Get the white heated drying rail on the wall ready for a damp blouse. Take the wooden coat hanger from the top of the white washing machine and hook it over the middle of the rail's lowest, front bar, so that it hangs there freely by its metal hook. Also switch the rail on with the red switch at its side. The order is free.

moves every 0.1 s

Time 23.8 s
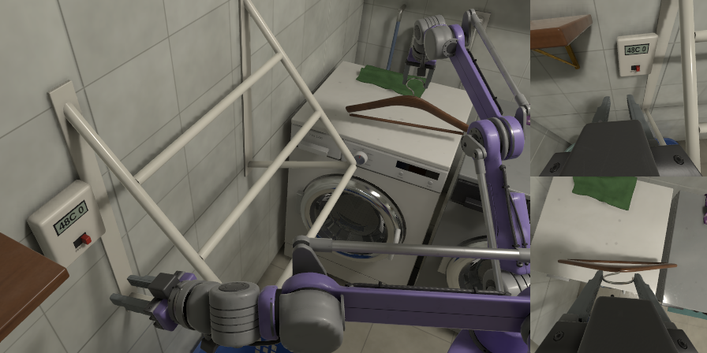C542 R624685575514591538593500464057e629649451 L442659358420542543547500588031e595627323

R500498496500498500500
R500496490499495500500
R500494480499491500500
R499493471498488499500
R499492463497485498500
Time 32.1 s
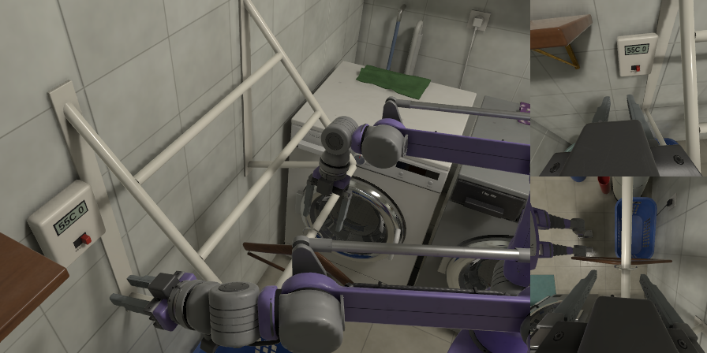C542 R539706441492599487417500555080e635627400 L442660358420542543547500588031e595627323

R523473492
R519478493
R513486496
R507493498
R503497499
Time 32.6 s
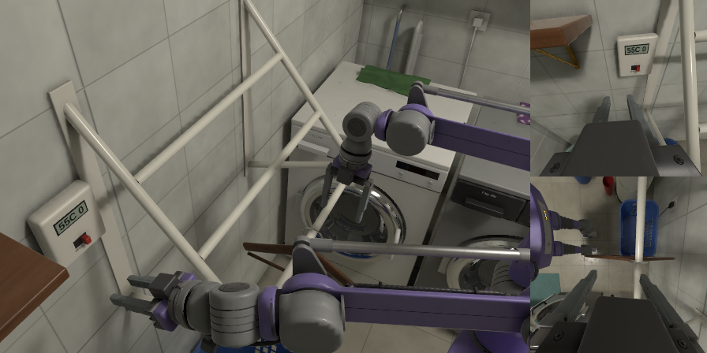C542 R548696438491599487417500555080e643627395 L442659358420542543547500588031e595627323

hold
hold
hold
hold
hold
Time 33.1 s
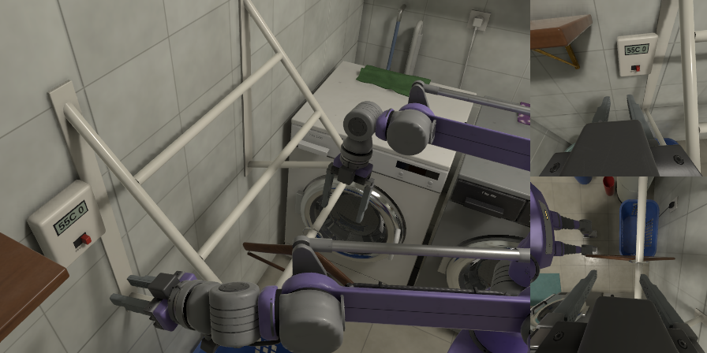C542 R548695438492599487416500555080e644627395 L442659358420542543547500588031e595627323

hold
hold
hold
hold
hold
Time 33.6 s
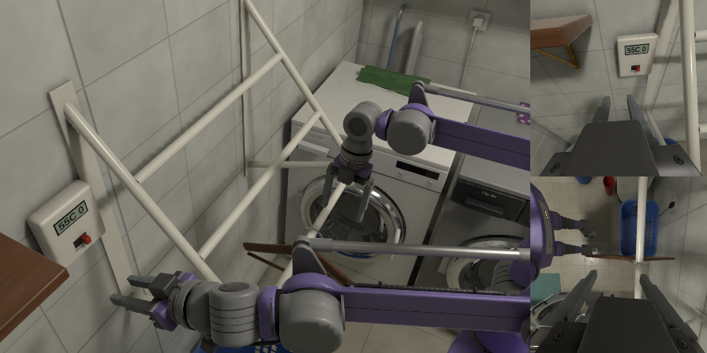C542 R548695438492599487416500555080e644627395 L442660358420542543547500588031e595627323

done
